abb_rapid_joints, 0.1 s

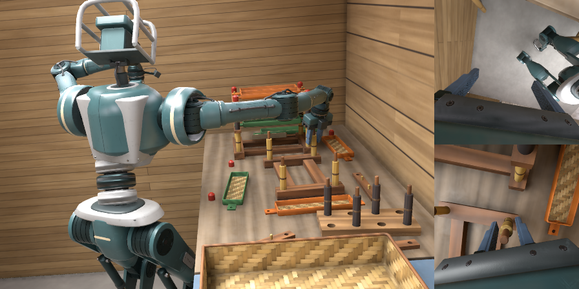R joints 88 52 -93 46 -72 76 120, 590 -467 896, 19 24 -95, 78 -63 0, 36. L joints 116 51 -90 122 115 -98 13, 342 180 1064, 0 1 -100, -87 -50 0, 110. Torso joints 353. Base. Camera -1111 -916 1478, 84 44 -31, 44 -90 -8
T_ROB_R: MoveAbsJ [87.5,52.3,-93.3,45.7,-72.0,76.0,119.9], vmax, fine, tool0;
T_ROB_R: g_MoveTo 35.7;
T_ROB_L: MoveAbsJ [116.5,50.7,-90.4,122.2,115.2,-98.4,13.2], vmax, fine, tool0;
T_ROB_L: g_MoveTo 110.0;
Set_torso [353.5];
Set_base [0.0,0.0,0.0];

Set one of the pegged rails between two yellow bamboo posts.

T_ROB_R: MoveAbsJ [88.9,52.6,-93.2,46.2,-72.4,77.2,120.5], vmax, fine, tool0;
Set_base [0.0,-0.1,0.0];
